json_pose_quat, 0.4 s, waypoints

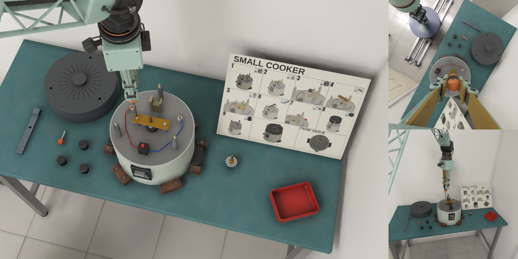R 729 -375 1122, -1 2 -100, 93 36 0, 32. Base. Camera 168 -679 2141, 43 10 -90, 24 -97 0
{"arm": {"position": [0.729, -0.375, 1.122], "rotation": [0.010, -0.567, -0.824, -0.004], "gripper": 0.032}, "base": [0.000, 0.000, 0.000]}

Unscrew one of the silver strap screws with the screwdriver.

{"arm": {"position": [0.726, -0.376, 1.123], "rotation": [0.008, -0.798, -0.603, -0.008], "gripper": 0.000}}
